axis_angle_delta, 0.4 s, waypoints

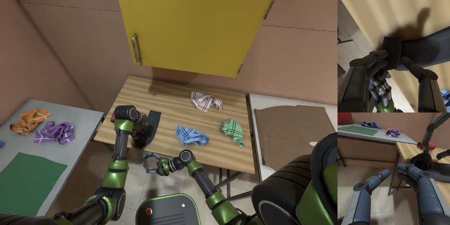R 367 80 800, 48 85 -21, 87 -42 26, 14, tips 0 -16 145, 12 15 147, -12 15 147. L 512 99 838, -11 16 -98, 57 -80 -19, 27, tips 0 23 146, 12 -22 147, -12 -22 147. Base. Head -9 54. Camera 104 -11 1595, 57 -9 -81, -15 -99 0

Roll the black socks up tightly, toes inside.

right thumb: 0.0 -0.1 0.1; index: 0.0 0.0 0.0; middle: 0.0 -0.1 0.0
left position: -0.6 0.8 -0.2; rotation: 0.82 0.57 -0.01 4.2; gripper: 4.0; thumb: 0.0 0.6 0.0; index: 0.0 -0.7 0.0; middle: 0.0 -0.6 0.0
base: 0.0 0.0 0.0
head: 0.0 -0.1
